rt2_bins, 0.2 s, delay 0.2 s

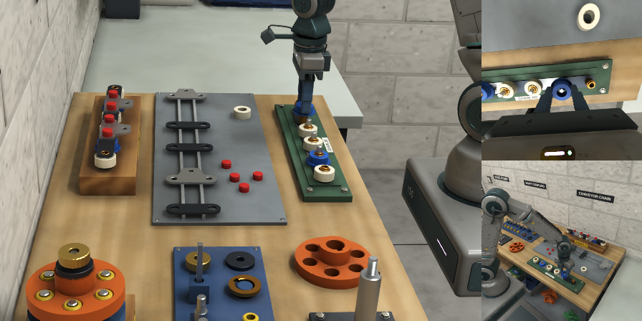R 351 -297 58, 0 0 -100, 0 -100 0, 36. Base. Camera 643 1259 698, -9 -89 -44, -100 8 5

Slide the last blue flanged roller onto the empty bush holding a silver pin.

0 128 128 120 128 128 128 255 128 128 128
